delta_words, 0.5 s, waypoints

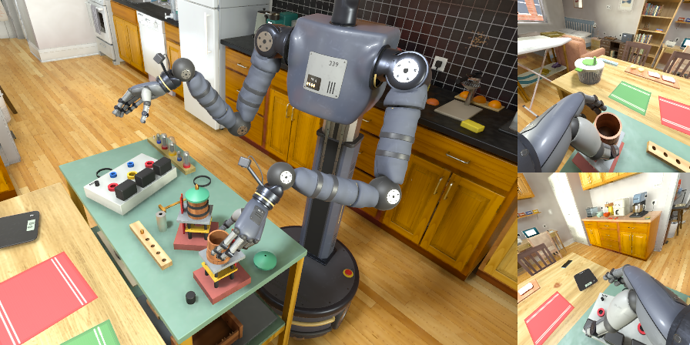R -378 493 995, -31 69 -66, -91 0 42, 92, tips 15 -6 124, 21 101 126, 4 102 125, -12 103 122, -28 102 104. L -60 639 616, -66 75 4, 5 0 100, 69, tips 15 -5 125, 23 -89 125, 6 -89 126, -10 -40 66, -21 -39 60. Base. Camera 1547, 3 57 82, 100 -6 0

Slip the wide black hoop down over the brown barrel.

R right 46 down 50 away 19 tipaway 10 ccw 18 tipleft 4 close 15t500512502i500493501m500494500r500494500l500495503 L right 55 up 47 near 19 tipnear 1 ccw 4 tipleft 1 open 1t500500500i500500500m500500500l500500500 B500500500
